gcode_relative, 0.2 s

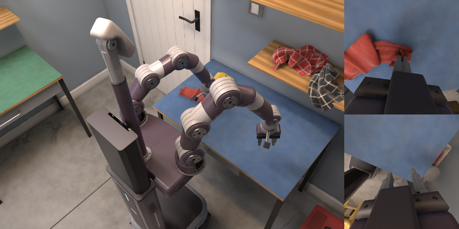R 378 -363 952, 14 1 -99, 63 -78 8, 50. L 490 61 797, 10 1 -99, -49 -87 -6, 4. Base. Camera -384 -659 2066, 41 51 -76, 70 -71 -9

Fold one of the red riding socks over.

T2 G91 G1 X-0.4 Y-2.2 Z-6.9 A0.1 B0.1 C-1.3 S0.0
